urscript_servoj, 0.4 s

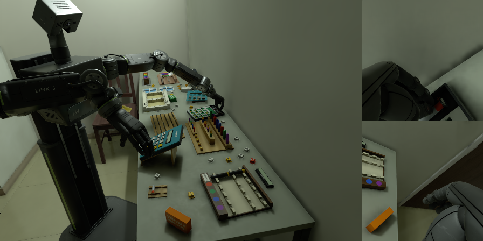R joints 119 55 -110 115 74 -69 65, 529 -199 290, 0 0 -100, 100 0 0, 81, tips 13 -10 103, 18 89 104, 3 90 105, -11 90 102, -24 88 86. L joints 86 73 -124 61 74 -28 55, 492 659 31, 0 0 -100, -71 -70 0, 0, tips 12 -38 104, 19 -44 105, 6 -44 106, -8 -35 51, -17 -34 46. Torso joints 704. Base. Camera 901 -619 640, -42 79 -45, 89 44 -7
servoj([2.0853, 0.9513, -1.9191, 2.0143, 1.2926, -1.1998, 1.1291]) # right
rq_move(0) # right
set_thumb([0.013, -0.010, 0.103]) # right
set_index([0.018, 0.089, 0.104]) # right
set_middle([0.003, 0.090, 0.105]) # right
set_ring([-0.011, 0.090, 0.102]) # right
set_little([-0.024, 0.088, 0.086]) # right
servoj([1.5028, 1.2703, -2.1656, 1.0579, 1.2905, -0.4856, 0.9514]) # left
rq_move(255) # left
set_thumb([0.012, -0.038, 0.104]) # left
set_index([0.019, -0.044, 0.105]) # left
set_middle([0.006, -0.044, 0.106]) # left
set_ring([-0.008, -0.035, 0.051]) # left
set_little([-0.017, -0.034, 0.046]) # left
set_torso([0.704])
set_base([0.000, 0.000, 0.0000])

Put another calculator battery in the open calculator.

servoj([2.0863, 0.9518, -1.9189, 2.0174, 1.2916, -1.2011, 1.1316]) # right
servoj([1.6846, 1.3115, -2.0788, 1.3815, 1.0508, -0.8038, 1.1410]) # left
rq_move(200) # left
set_thumb([0.012, -0.024, 0.104]) # left
set_index([0.020, -0.054, 0.105]) # left
set_middle([0.006, -0.054, 0.105]) # left
set_ring([-0.008, -0.035, 0.053]) # left
set_little([-0.018, -0.034, 0.048]) # left
set_base([0.000, 0.000, 0.0001])
